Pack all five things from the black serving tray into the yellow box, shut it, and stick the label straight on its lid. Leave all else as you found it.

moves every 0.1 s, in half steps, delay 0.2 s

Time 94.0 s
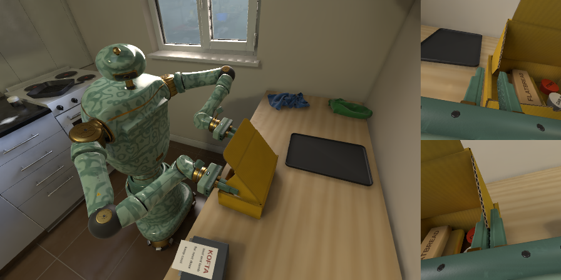C539 R515639350589513457456500410002e417627321 L530635417586522453451507413022e514593501

L537450501538524520500
L534446485539524518505
L532442478537524517500e476440489
L530442476537524517505e482450476
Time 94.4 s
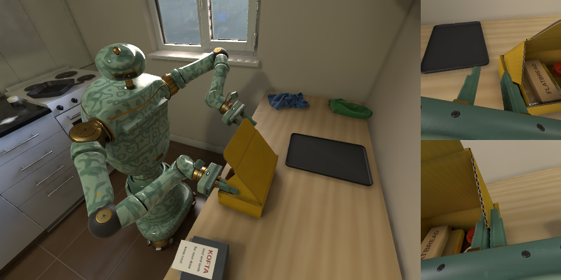C539 R515639350589513457457500410002e417627321 L539627422573546449435523428033e506576518

R499504502502500501500 L525444472539526518500e486452456
L519442466539526516505
L505448456537524517500
L491454445537524517506
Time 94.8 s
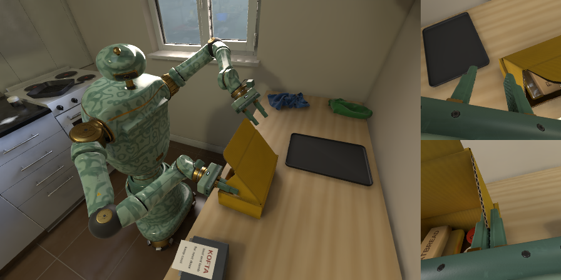C539 R515639350589513457456500410002e417628321 L546614417557568453420531448043e502564513

L474460432539526518500
L459466421539524518506e497506370
L450468414537522515500e494528358
L450476416533522514506e481534348
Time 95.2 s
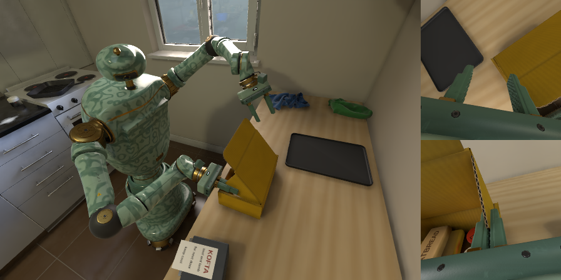C539 R515639350589512457456500410002e417628321 L545604405539586466409531473054e501559492

L453492421528518512500e463536358
L456508431521512508500e458540381
L460524446512506503500e473538421
L465534464506502502500e491532462
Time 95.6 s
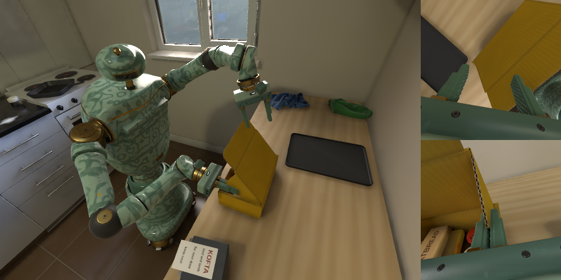C539 R515639350589512457456500410002e417628321 L535599387525596484403524496066e496565461

R499502502 L468534488e515524500
L469532507e529514528
L470534516500500500500e531510536
L473540515502500501503
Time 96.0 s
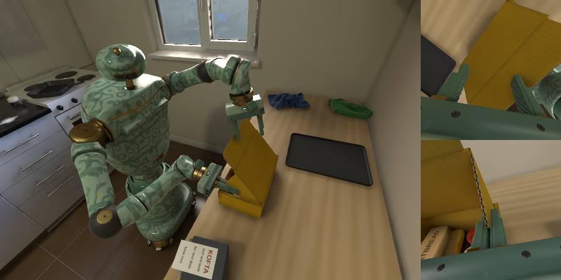C539 R515639350589512457456500410002e417628321 L526605379522597489402522501066e494572451

L483546509500500500503
L490552505
L502552499499500498500
L512550495498500493500
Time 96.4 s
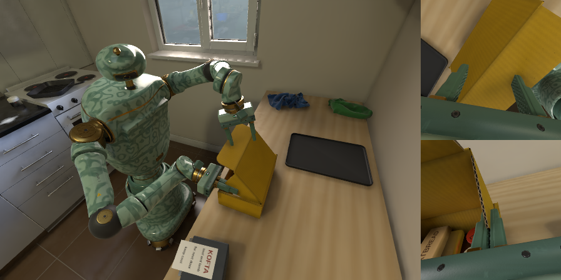C539 R515639351590511457457500410002e417628321 L521613381523597489403523501068e499575458

L521544492497500491500
L526538489497500491491
L526528489497500491500
L524520490498500491484
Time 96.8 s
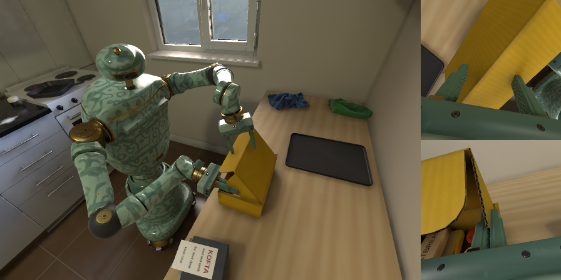C539 R515639351590512457457501410002e417628321 L523622380526596487404526500068e502580459

L516514494
hold
hold
hold
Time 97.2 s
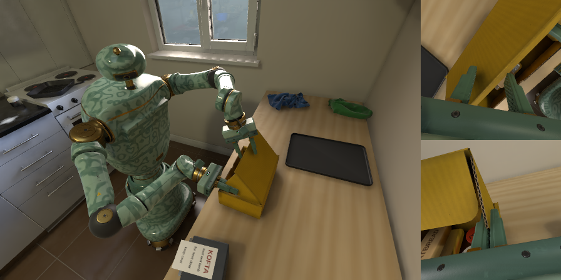C539 R515639351589512457456499410002e417628321 L526626379530594485405531501044e503583458

R498502499504500501514
hold
hold
hold
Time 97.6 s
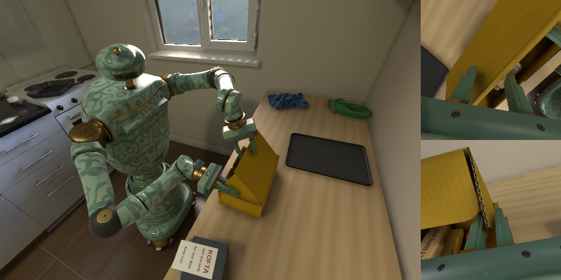C539 R515639351589513457456500410016e417628321 L527626378531594485405531501044e503583458

R498498501
R473494513
R446490526500500500504
R432484526502500501500
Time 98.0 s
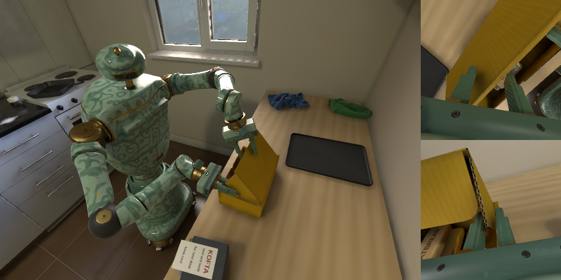C539 R514639351589513457456501410016e417628321 L527626378531594485405531501044e503583458

R432482517509502498500 L504506499499498498500
R453484490520506496500 L499516504494498486500
R478484462530508496500e464486481 L489528507487498475500
R492484450535508496500e463474477 L486536511484498470500
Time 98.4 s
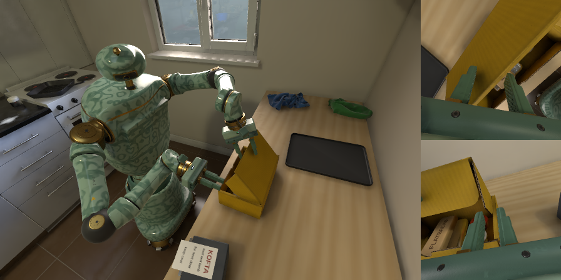C539 R500636355589515457456506410020e411631319 L527627378532593484406533500044e503583458

R495484446535510494500e463474478 L486538511484498470500e514504529
R493486446535510494500 L489538509484500470500
R493486448535508496500 L491536508485500473500
R491488452535508496500 L493530508
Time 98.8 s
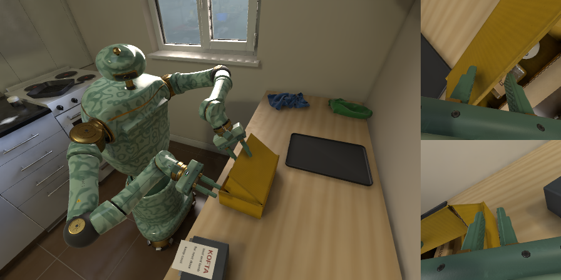C539 R497633344587523456451530418020e403627315 L523633380552581474415553495044e506584465

R490488455535510494500 L498524508502500501500
R487490459535510494500 L500514508510502515500
R484492462535508496507 L500508508515502527503
R483492466535508496500 L498502508516500532500
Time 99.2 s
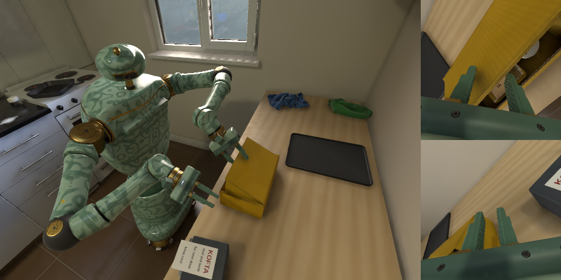C539 R495630334585530458448552432020e394622312 L521638382557576470419559494044e508586467

R479494471533510495507 L494504507517498532507
R478496475533510495500 L492504506517498534500
R475498478535508494506 L490504505515500534506
R474500482535508494500 L481506509514500529500
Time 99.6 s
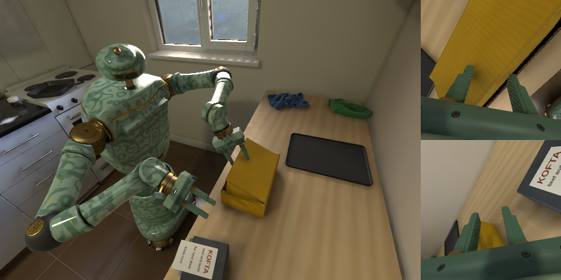C539 R491629327584538461446569451034e386619310 L520639383539590481408540501052e507586466

R474500484535508496507 L475506513512500524529
R471498485535508496500 L481504509506500514500
R471500485535508496506 L494502505502498507500
R469500485535508494500 L495510503
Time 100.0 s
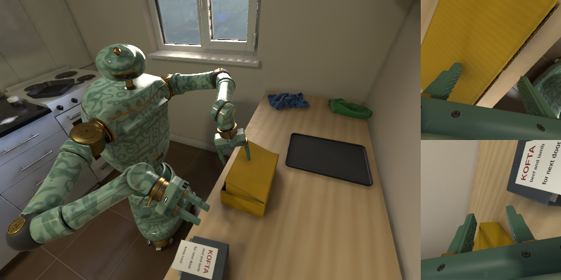C539 R486629323584544467447581474047e377615309 L516640385520597490402521504088e506587463

R466502481535510494507 L493522504500500500504
R456508479533508495500 L492526506
R443516473530508496500 L493526504
R427528466521504498500 L495522503
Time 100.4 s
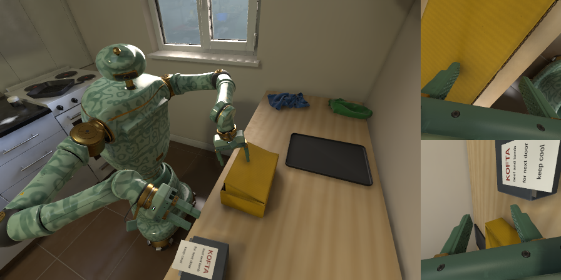C539 R479630319584548474450587500060e366611310 L515643385519598490402520504092e506588463

R417536463509502498500 L497520503
R420536466502500499500 L497520503e501502498
R435530472 L499520502e501504498
R461518484 L499518502
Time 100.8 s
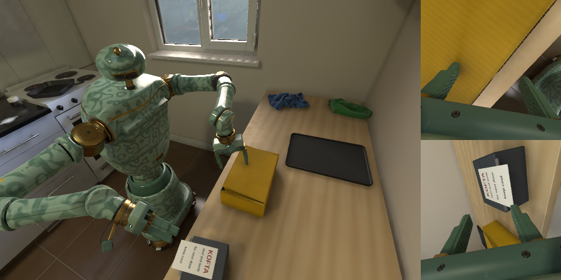C539 R463636312584549477452587513060e348600316 L514647386519598490402520504092e507590464

L499518502
L499512502
hold
hold
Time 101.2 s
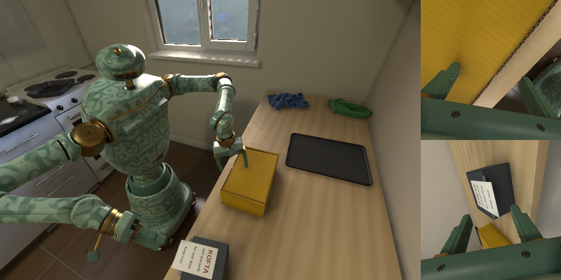C539 R456640309584549478452587513060e340594321 L514651386519598490402520504092e507592464

R516518494500500500485 L501474502499498502500
R532536491500500500480 L506448508498496501500
R540536491 L527444527492490500500
R540522491 L546456547487482500500
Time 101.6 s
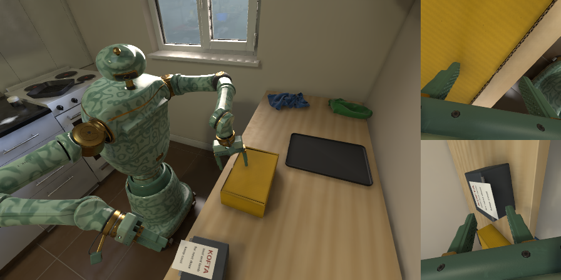C539 R459642308584550478452587513040e342595320 L514647386519598490402520503092e507591464

R540508493 L560468564484478499500
R536500492 L567478568480476498500
R523492494 L569484571480474498500e516504594
R509484498500500500460 L569484571480474498500e509504590
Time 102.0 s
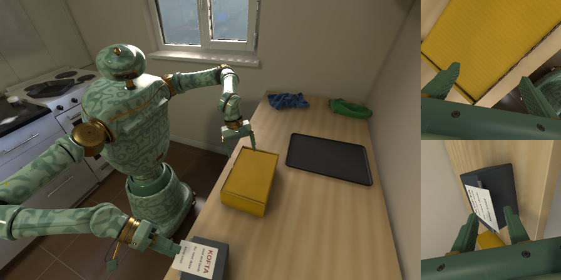C539 R468647306584550478452587513040e350602315 L525639397522596482403520488092e511587477

L569484571480474498500
R498492499 L571484571480474498500
R500486500 L571486571482474499500
R502472499 L569482571482474499500
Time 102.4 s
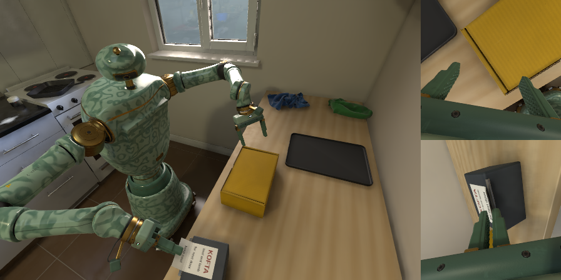C539 R470645305584550478452587513000e352604314 L540636412527592472407517466092e513589496

R504460499 L560484564482478499500
R504454499 L550486555484482497500
R502446501 L528492531492488498500
R498438499
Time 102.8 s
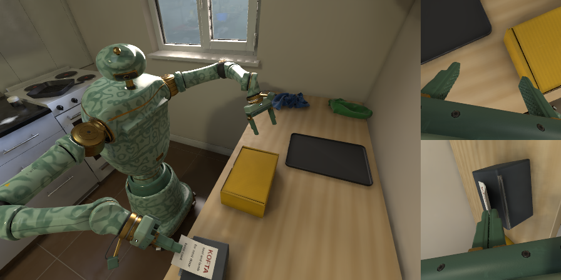C539 R470638305584550478452587513000e352603314 L554632426533587465415512449092e512593512

R492436500 L500500500500500500500
R486440504
R490462505
L498498499
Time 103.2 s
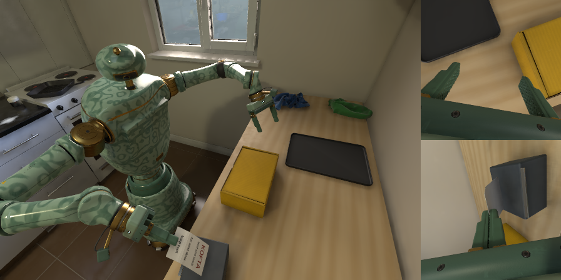C539 R469626305584550478452587513000e351601315 L557632429535587464417511445092e511594515

R501498498
hold
hold
hold
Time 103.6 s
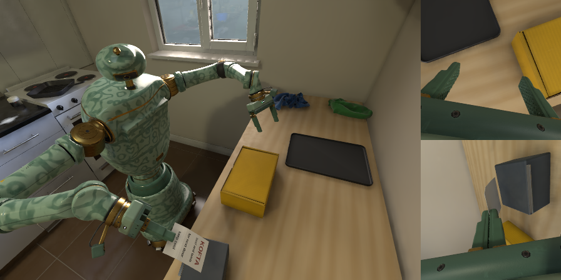C539 R469622305584550478452587513000e350600315 L557632428535587464417511445092e511594515

hold
R519498527500502500500
R542498554500504500500
R558496572500504500500e585538473
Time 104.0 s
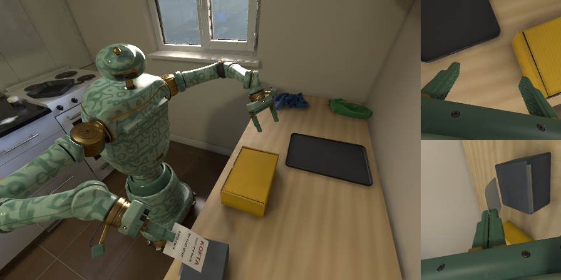C539 R469622306584550478452587513000e350601315 L557632428535587464417511445092e511594515

R564494580500504500500 Le501496498
R567492585498506499500
R566494586498506499500
R566494586500506500500
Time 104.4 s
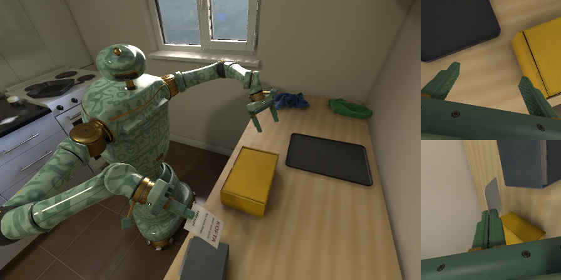C539 R482622321583550475452587515000e367608310 L557632428535587464417511445092e511593515

R567494585500506500500
R565496584500506500500
R565494584500506500500
R565494584498504499500
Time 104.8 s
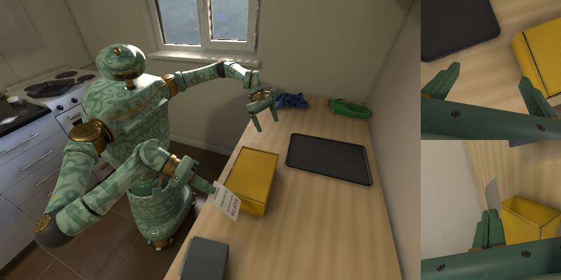C539 R496621340582550471453587517000e395614310 L557632428535587464417511445092e511593515

R565494584498504499500
R565496584500506500500
R563494583500506500500
R563494583500506500500
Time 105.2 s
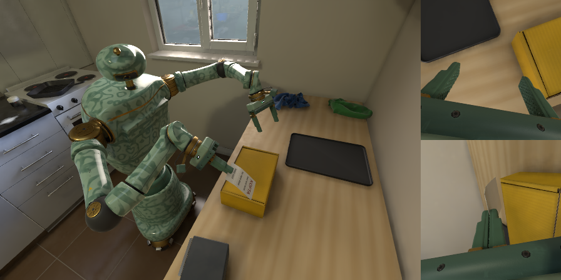C539 R511619357581550468454587519000e421616320 L557632429535587464417511445092e511593515

R562496579
R551514565501504498500
R538532549
R517540528
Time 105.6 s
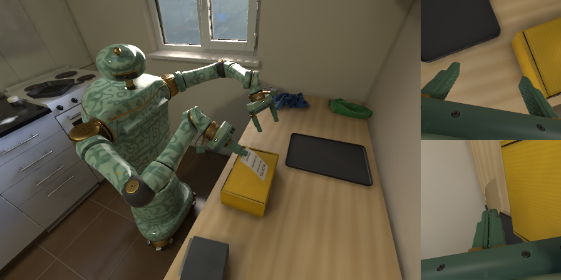C539 R525619375579550465454587521000e441614336 L557632429535587464417511445092e511593515

R501542511500500500500
R489538503e493516496
R484532506
R481530507
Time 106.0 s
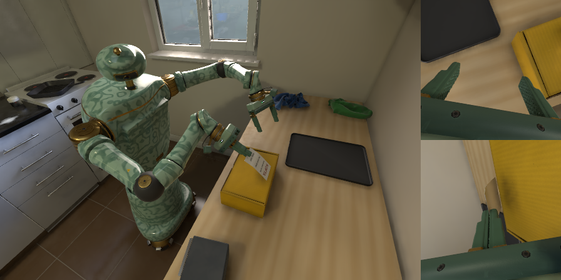C539 R528628380579550464455587521000e445618343 L557632429535587464417511445092e511593515

R481530507501500502500
R483530508501500504500
R485530508502500507500
R488528507502500507500
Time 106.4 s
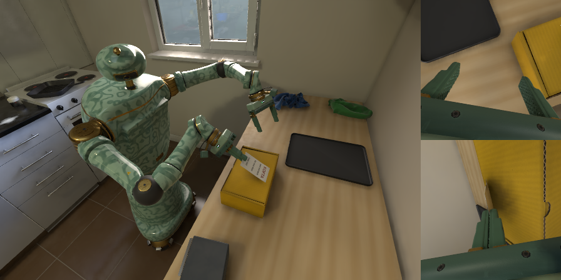C539 R525635382578551464454586522000e444622342 L557632429535587464417511445092e511593515

R489526503504500507500
R491524502504500507500
R495520503503500505500
R495512503
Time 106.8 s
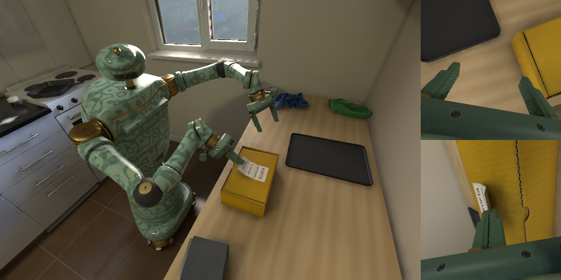C539 R522641383576555465450583524000e443625342 L557632429535587464417511445092e511593515

hold
hold
hold
R502494499
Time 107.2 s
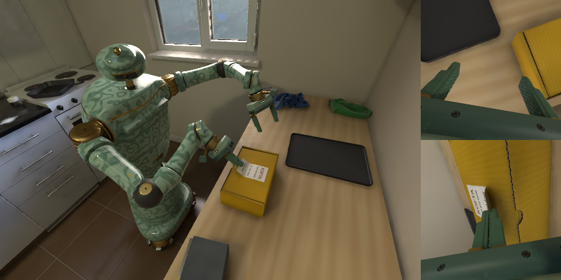C539 R522643383575557466449582524000e442626342 L557632429535587464417511445092e511593515

R504488499500500500514
R502486499
R501492498
hold
